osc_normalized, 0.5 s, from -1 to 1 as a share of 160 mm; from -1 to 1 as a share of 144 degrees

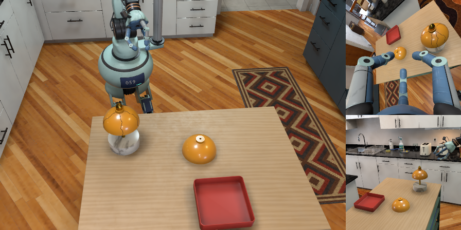R 422 -21 399, 81 -4 -59, -56 -33 -76, 46, tips 0 -31 147, 27 15 146, -27 15 146. Base. Camera 1535 -314 1115, -67 26 -70, 35 94 1

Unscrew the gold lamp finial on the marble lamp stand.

[0.017, -0.001, 0.023, 0.006, -0.007, -0.002, 0.36, 0.000, 0.000, 0.000, 0.000, 0.000, 0.000, 0.000, 0.000, 0.000, 0.003, 0.002, 0.000]
